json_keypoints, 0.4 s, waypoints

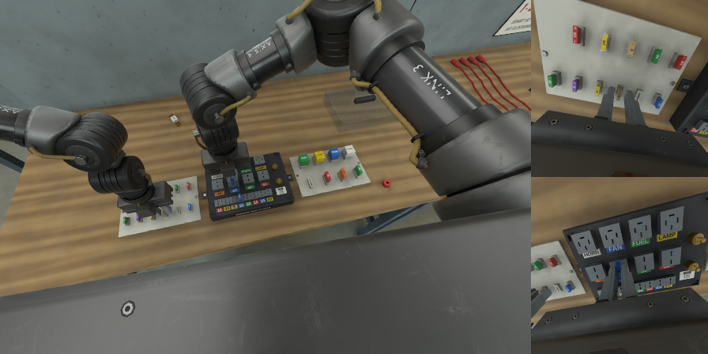R 419 39 72, -1 0 -100, 7 -100 0, 8. L 364 245 31, 0 0 -100, 7 -100 0, 19. Base. Camera 115 -10 604, 47 -8 -88, -16 -99 0
{"right": {"points": [419.6, 39.1, 192.2, 418.0, 52.3, 72.1, 419.8, 24.7, 72.2]}, "left": {"points": [364.4, 244.4, 150.6, 365.3, 225.2, 30.5, 362.5, 264.2, 30.6]}, "base": [0.0, 0.0, 0.000]}

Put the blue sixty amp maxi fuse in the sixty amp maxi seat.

{"right": {"points": [419.9, 38.7, 193.9, 418.1, 57.0, 73.9, 420.7, 19.4, 74.0]}, "left": {"points": [363.6, 244.8, 150.4, 363.7, 235.0, 30.3, 362.4, 255.1, 30.4]}}
